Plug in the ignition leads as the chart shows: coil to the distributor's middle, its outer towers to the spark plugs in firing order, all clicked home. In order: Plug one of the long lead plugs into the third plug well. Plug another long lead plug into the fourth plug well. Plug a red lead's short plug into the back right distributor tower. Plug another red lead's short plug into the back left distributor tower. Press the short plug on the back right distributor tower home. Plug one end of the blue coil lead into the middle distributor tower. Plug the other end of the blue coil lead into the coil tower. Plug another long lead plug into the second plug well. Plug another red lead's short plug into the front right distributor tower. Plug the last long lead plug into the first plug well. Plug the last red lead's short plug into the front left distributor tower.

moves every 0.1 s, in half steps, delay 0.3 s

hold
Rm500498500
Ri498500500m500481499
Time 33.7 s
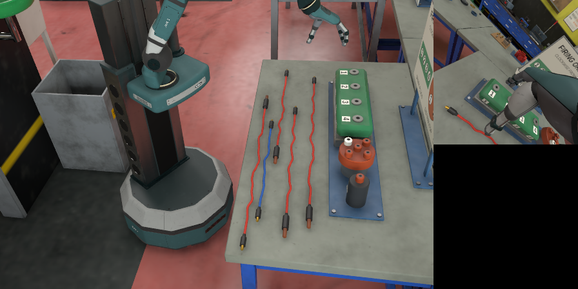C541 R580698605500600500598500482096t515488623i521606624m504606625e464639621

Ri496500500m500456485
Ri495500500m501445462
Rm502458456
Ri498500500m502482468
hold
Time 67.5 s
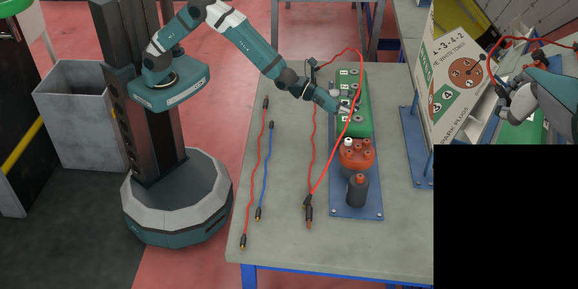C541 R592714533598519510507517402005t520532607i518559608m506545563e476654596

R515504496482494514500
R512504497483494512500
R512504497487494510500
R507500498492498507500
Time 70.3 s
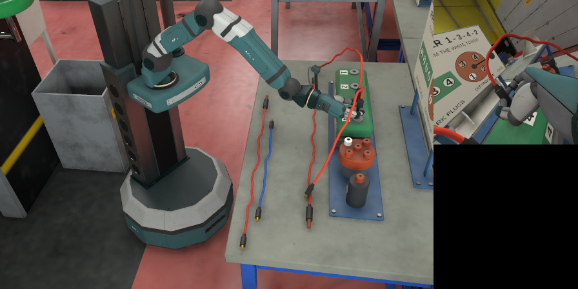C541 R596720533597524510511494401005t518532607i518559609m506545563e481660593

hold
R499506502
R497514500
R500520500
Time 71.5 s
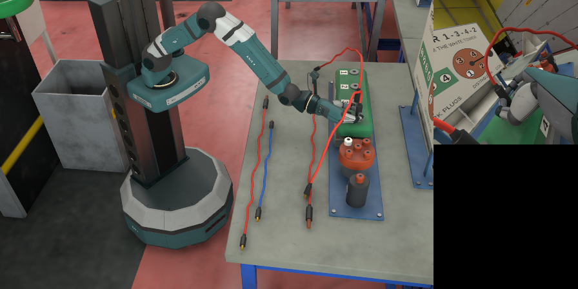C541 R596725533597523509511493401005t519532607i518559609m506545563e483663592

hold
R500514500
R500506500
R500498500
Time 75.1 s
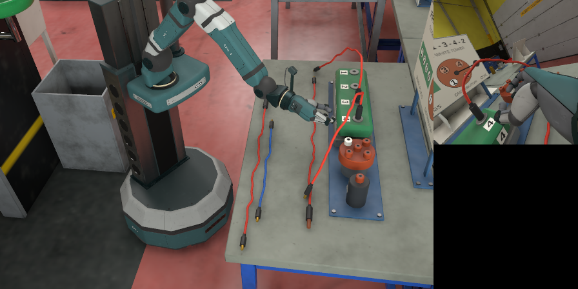C541 R571718525593536499504488401016t517525606i517569608m506543574e469649595

R434514428488506533500
R442520424489504534500
R450528420491502536500
R454534418491500536500t500499500i500501500
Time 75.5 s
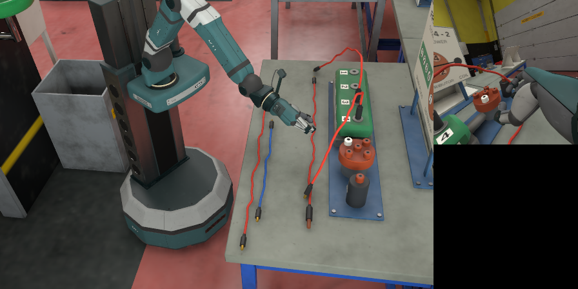C541 R554718512582556489502478402016t517525606i517569608m506543574e460644595

R457538418491498536500
R458540416492496537500
R462542417494496535500
R470546423496494529500
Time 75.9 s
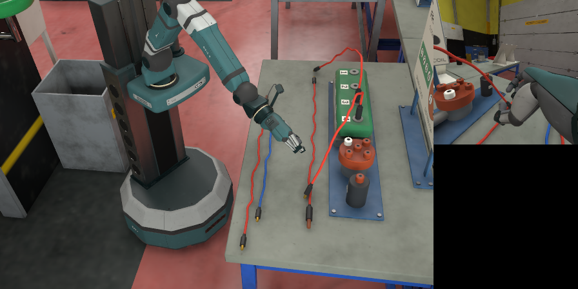C541 R543727493563576484509472404017t517525606i517569608m506543574e459648586

R485546446497496520500
R500540473
R507524490499498502500
hold
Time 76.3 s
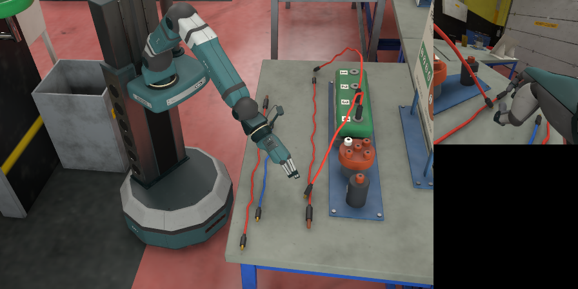C541 R537735479547587483518472406017t517524606i517570608m506543574e460654579

R498500499
hold
R500500500
R510508500499502494500
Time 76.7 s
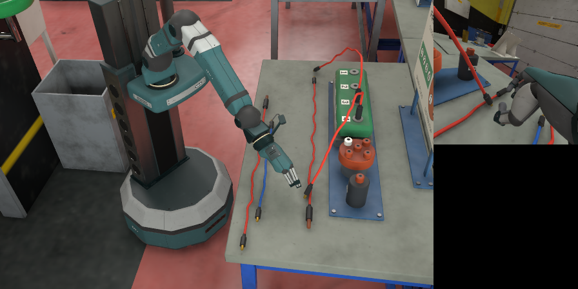C541 R538740477545587483519472406017t517524606i517570608m506543574e462659575

R523516500498502489500
R531524498495502486500
R534526495495502484500
R531528496497502488500
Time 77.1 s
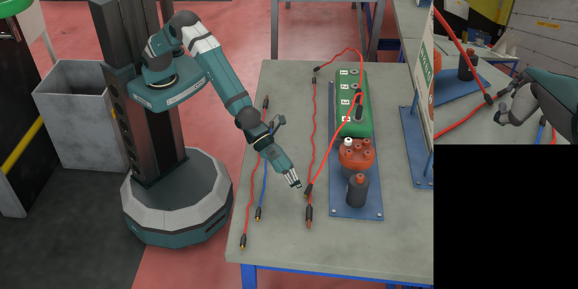C541 R539741477548586483518471406017t517524606i517570608m506543574e462659575

R525526496498500493500
R518522496
R512518497
R507512498500500500500
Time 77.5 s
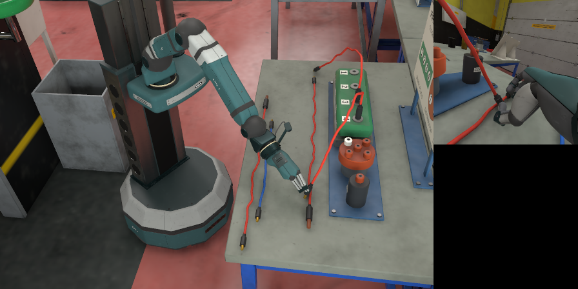C541 R546746476555581480514467407017t517524606i517570608m506543574e466665572

hold
hold
R500498500t501504500i501495500
Rt501505500
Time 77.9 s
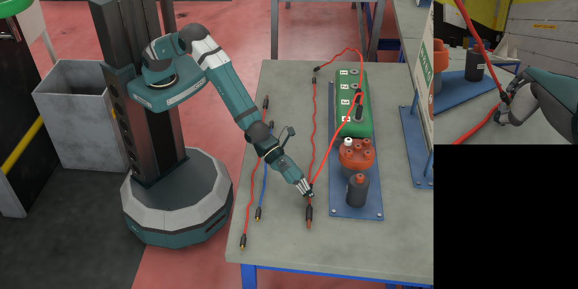C541 R548749476556581480515467407017t517524606i517570608m506543574e468668570

Ri501495500
Ri500495500
Ri500495500
Rt500501500i500495500
Rt500503500i501495500
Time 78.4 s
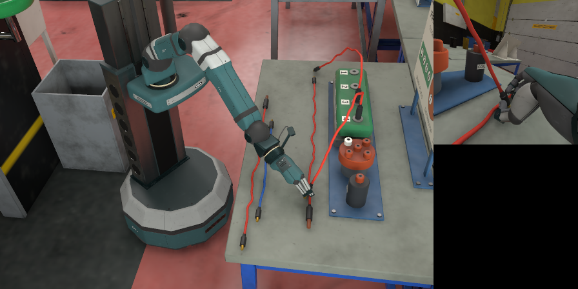C541 R548749476556581480515467407011t517529606i518565608m506543574e468668570

Rt500504500i501495500
Rt500504500i500497500
Rt501506497i501494496m500500499
Rt502514492i503486491m500500497
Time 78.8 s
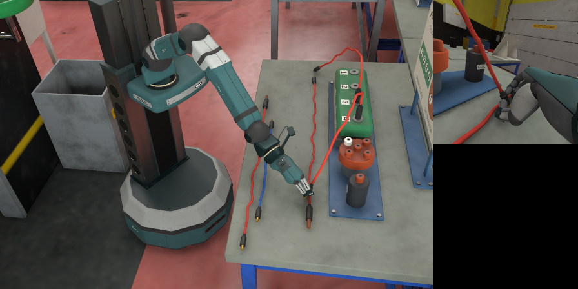C541 R548749476556581480515467407005t518531606i518559608m506543574e468668570

Rt503521487i505480485
Rm500500497
Rt502523486i505478485m500500497
Rm500500497
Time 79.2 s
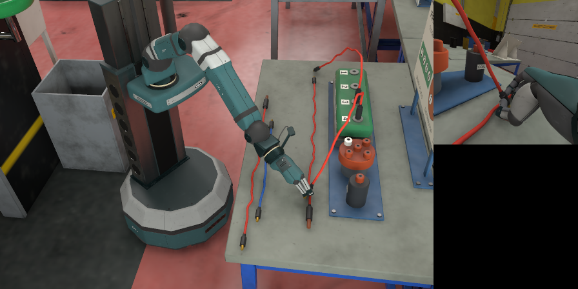C541 R548749476556581480515467407004t518532607i518558608m506544573e468668570

Rm500500497
hold
R500498500m500500497
R496480502
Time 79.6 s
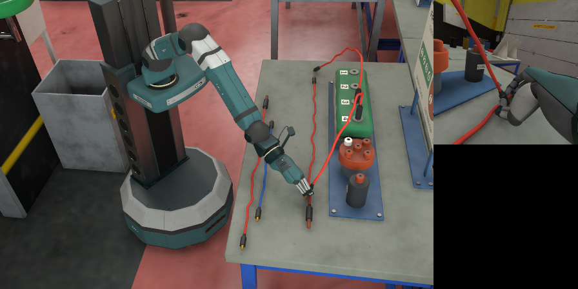C541 R548749476556581480515467407003t519532607i518558608m507544569e468668570

R491456506501502498500t501523484m500500497
R500430513503504492500
R517418518508504486500
R538412523511506478500m500501499
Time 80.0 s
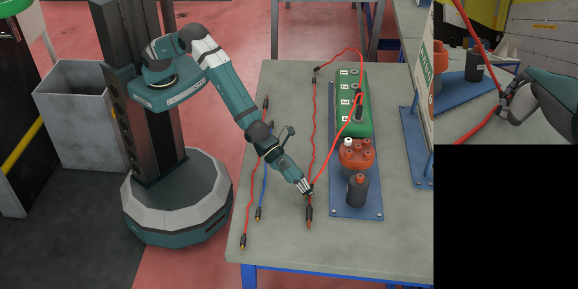C541 R548748476556581480515467407003t519532608i518558609m507544566e468667571

R552412527515506474500
R564418531517506470500
R569426532518504469500
R572444534518504469500
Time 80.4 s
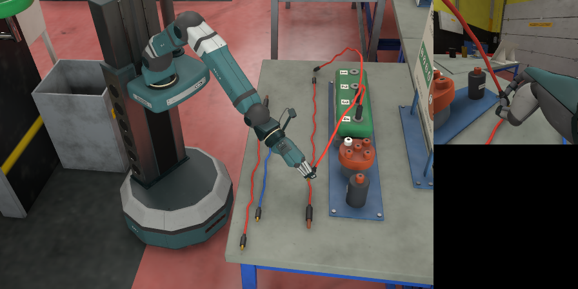C541 R551731479563576482509470405003t519533608i518558609m507544564e466660576

R572462534520504467500
R573482532521504466500
R576494529521504468500
R576508515517502478500
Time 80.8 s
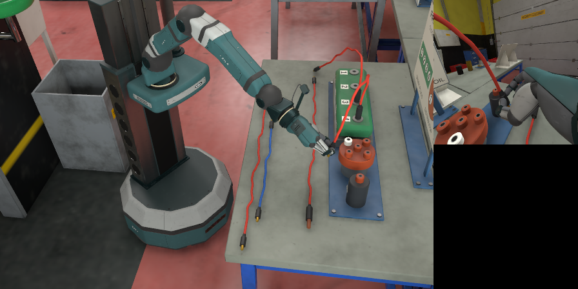C541 R568715487579560489499484401004t519533608i518558609m507545563e469659581

R574516501512500484500
R563522490504498491500
R548518486
R526510489
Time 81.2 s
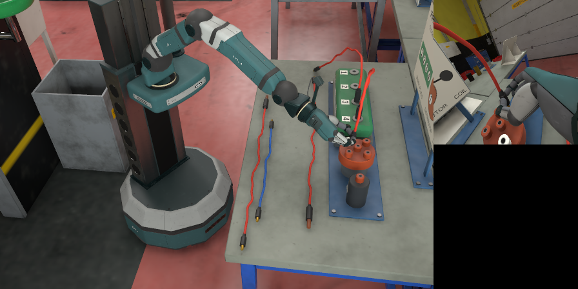C541 R582713492589546494495497400004t519533608i518558609m507545563e475664581

R506504495
R498500499
hold
hold
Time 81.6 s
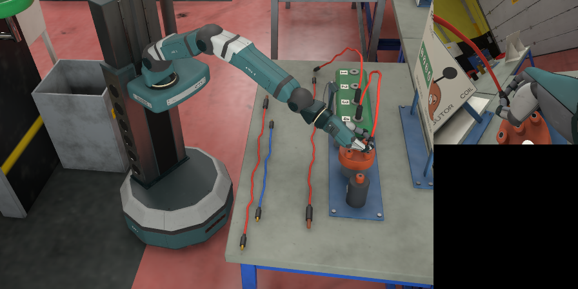C541 R593717490590543496496500400003t519533608i518558609m507545563e481674577

hold
R498506499496500499500
R497514498491498498500
R496518499493498500500
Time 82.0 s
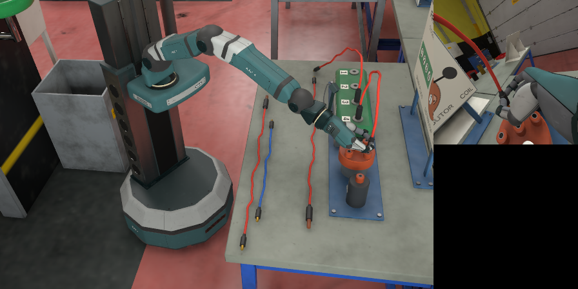C541 R592717489590542496496500400004t519533608i518558609m507545563e481674577

R497516500
R498514499497500500500
R498512499
hold
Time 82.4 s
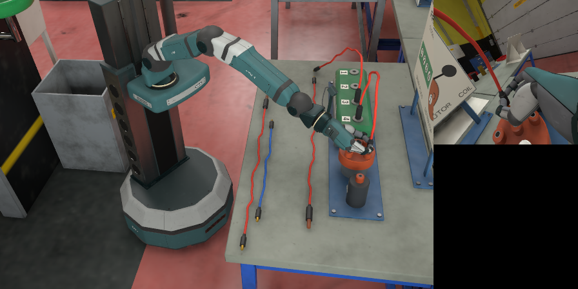C541 R592719489591542495497495400003t519533608i518558609m507545563e482675577

R501506498
hold
hold
hold
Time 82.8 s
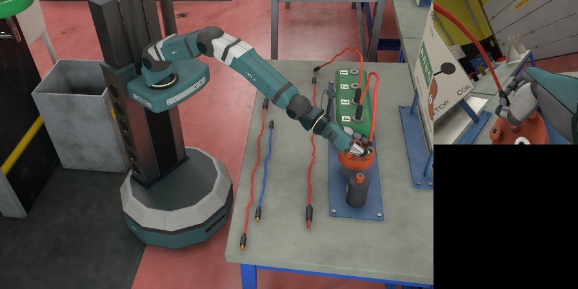C541 R592721489591542495497494400003t519533607i518558609m507545563e482676577

R500510500
R500512500
hold
Rt499522485i505478483
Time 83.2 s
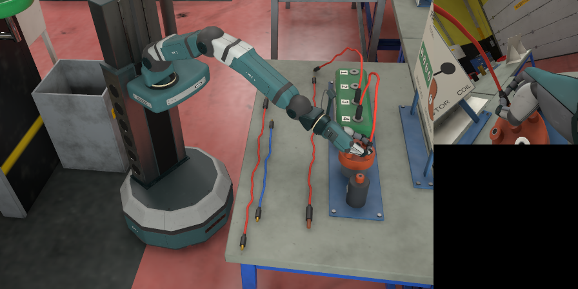C541 R592721489591542495497494400003t520533607i518558609m507545563e482676577

hold
R501506498
hold
R500512500
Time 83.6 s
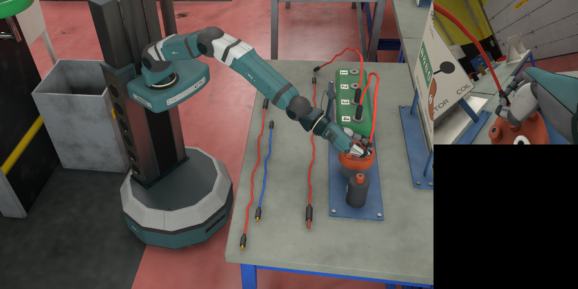C541 R592721489591542495497494400003t519533607i518558609m507545563e482676577

R502520501
R502528501
R502534501
R502534501
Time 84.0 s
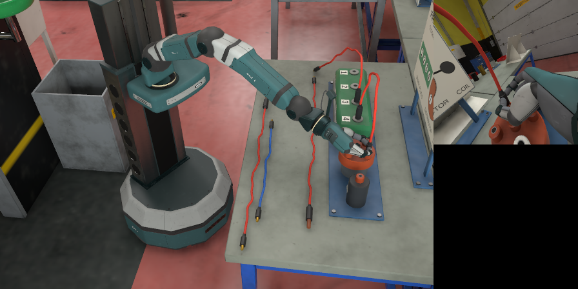C541 R592722489591542495497494400003t519533608i518558609m507545563e482676577

hold
Rt501522485i505479484
hold
hold
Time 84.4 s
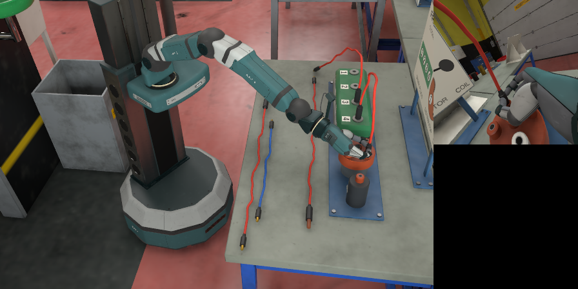C541 R592723490591541495497493400003t520533608i519558609m507545563e482677576

R501512498
R501504498
R501496498
R500490500
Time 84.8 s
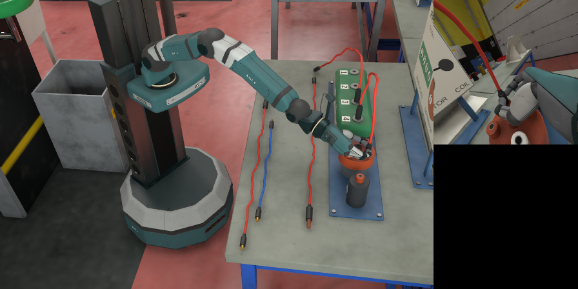C541 R592724489591541495497493400003t521533607i518558609m507545563e482677576

hold
hold
R500490500
R500492500500500500500
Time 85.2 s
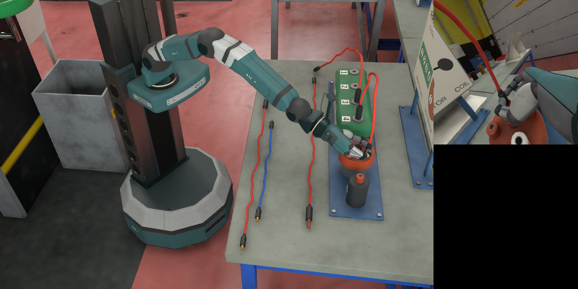C541 R592724489590542495497495400003t521533608i518558609m507545563e482676577

hold
hold
hold
Rt500516491i503485491
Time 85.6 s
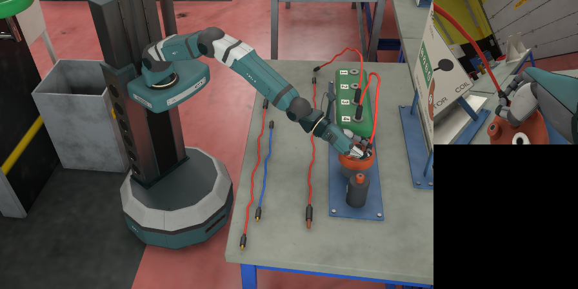C541 R592723489591542495497495400003t520533608i518558609m507545563e482676577

Rt500504498i501496498
Rt500498500i500502500
Rt500496500i499504500
Rt501494500i499508499m500500501
